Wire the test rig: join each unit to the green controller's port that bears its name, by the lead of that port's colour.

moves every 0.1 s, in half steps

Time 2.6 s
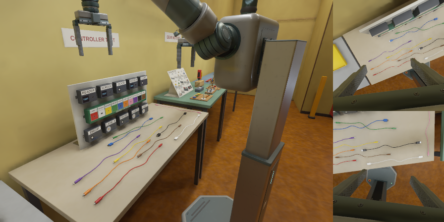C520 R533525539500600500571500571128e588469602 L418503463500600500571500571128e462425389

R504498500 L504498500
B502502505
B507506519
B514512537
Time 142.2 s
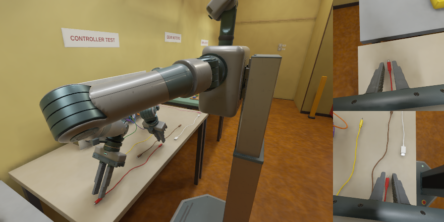C520 R494628479525587543586500450019e488538528 L435628376475586456413500549024e454525333

R509536516 L504526503
R503528501 L503518501
R498520492 L503512501
R493510483 L503506501
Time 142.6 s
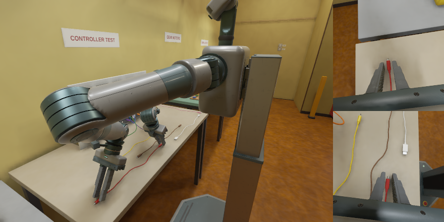C520 R494633479525587543586500450019e489542528 L435632376476587456413500549024e453527335

R491504480 L503504501
R490500478 L503502501
R491498480 L503502501
R491498484 L503504501
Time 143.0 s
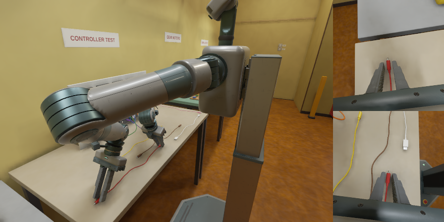C520 R492633476525587543586500450019e489542525 L435632376476587456413500549024e453527335

L503504501
hold
hold
L503498501
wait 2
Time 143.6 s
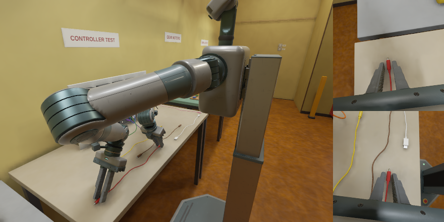C520 R491633475525587543586500450019e488542524 L435633376476587456413500549024e452528335

R503498501500500500481 L503498501500500500477
hold
hold
hold
R503494501500498500500 L501492502
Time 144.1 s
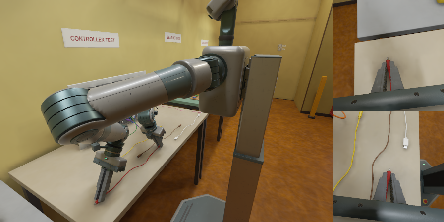C520 R491633475525587543586500450010e488542524 L435633376476587456413500549010e452528335

R501486502 L501484502500502500500
R493468508500490500500 L501466511500506500500
R485450518500478500500 L501442522498512501500
R472432529500462500500 L497422540498520501500
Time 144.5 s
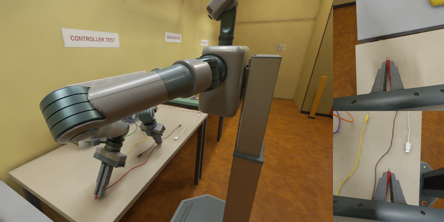C520 R490628477521587545590500457010e488539524 L435627378474587457415500553010e453526334

R461420537500448500500 L493410558500528500500e487470514
R450412539500438500500 L486408569500534500500
R446410534500434500500 L482410576500536500500
R442408527502432499500 L475414575498538501500
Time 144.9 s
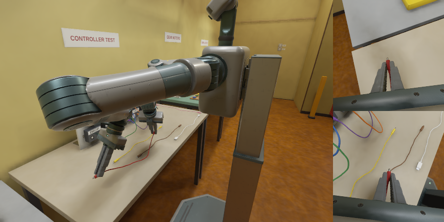C520 R481613483504587549600500491010e486525528 L432612390466587463427500568010e451521336

R442408518503430501500 L472418577498540501500
R437406509501430502500 L465420574500540500500
R433406502500430500500 L461424574500542500500
R424406498500430500500 L455426572500542500500
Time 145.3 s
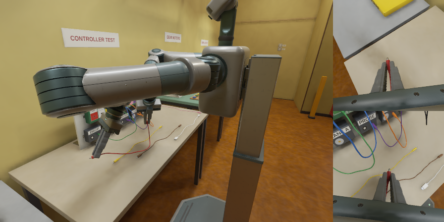C520 R470598484484587547595500532010e487510531 L426599403458587472445500584010e447516340

R416408496500430500500 L449430573500544500500
R402412496501428502500 L443434575500548500500e492462514
R390420499501430502500 L437436576501552502500
R381442508501432502500 L433442582501554502500
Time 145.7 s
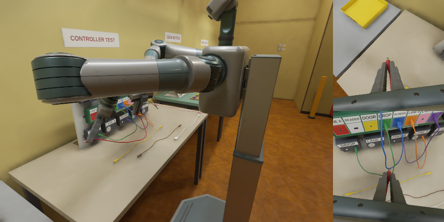C520 R452584484467587537574500568010e489497537 L415588415452587485471501596010e446510343

R376468520501436502500 L434448588501556502500
R388504532499446503500 L440458594500556500500
R408540544499460503500 L450468596501554502500
R431570549498476501500 L465478594501548502500
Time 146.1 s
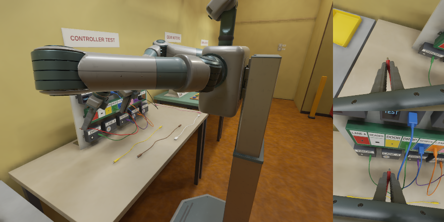C520 R434585489457587525551500586010e492496546 L405582431450587501503501600010e443506347

R450586550 L482486592501542502500e476486540
R462594548 L494494590500538500500e474486544
R468596550 L503502589500536500500e473490547
R470594549501500502500 L509510587500536500500e474500548
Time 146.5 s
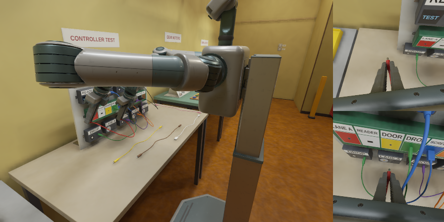C520 R426601498457587524548500588010e493507550 L404581446452587512525501597010e439504354

R470592549 L514518584500536500500e476504547
R473582542 L514522572503534501500e482508535
R477570538 L515524556503530501500
R485550527 L512520539500524500500
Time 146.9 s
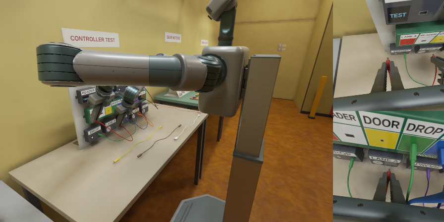C520 R421615505456587524548500588010e493517552 L405585458455587521543500590010e436505361

R491532516 L509516525500516500500
R496516509
R498508505 L504504507
L504500503500502500500
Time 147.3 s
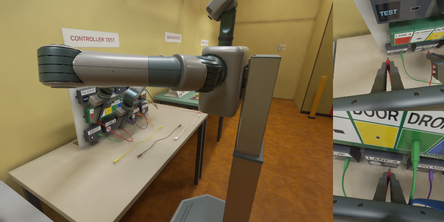C520 R420618506456587524548500588010e493521552 L406587460456587524548500588010e435506362

hold
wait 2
R501496502
R498496505
R495496507
